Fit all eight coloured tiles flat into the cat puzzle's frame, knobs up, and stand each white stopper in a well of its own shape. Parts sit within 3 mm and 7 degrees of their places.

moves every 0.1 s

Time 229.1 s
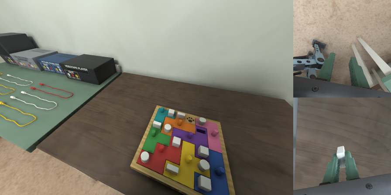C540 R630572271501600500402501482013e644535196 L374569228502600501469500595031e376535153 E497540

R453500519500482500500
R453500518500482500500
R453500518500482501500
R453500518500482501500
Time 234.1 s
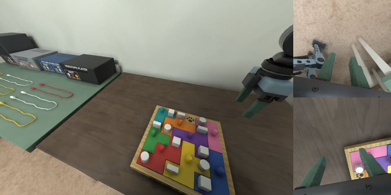C540 R585565311500600500463500407070e634536259 L374569228502600501469500595031e376535153 E497540

hold
hold
hold
hold
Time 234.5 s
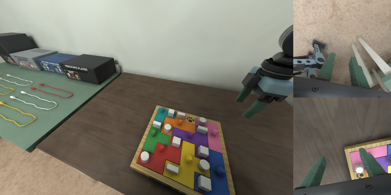C540 R585565311500600500463500407070e634536259 L374569228502600501469500595031e376535153 E497540

hold
hold
hold
hold
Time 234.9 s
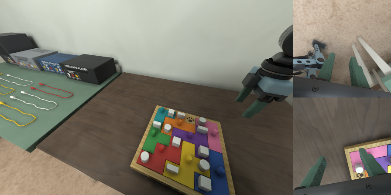C540 R585565311500600500463500407070e634536259 L374569228502600501469500595031e376535153 E497540

done
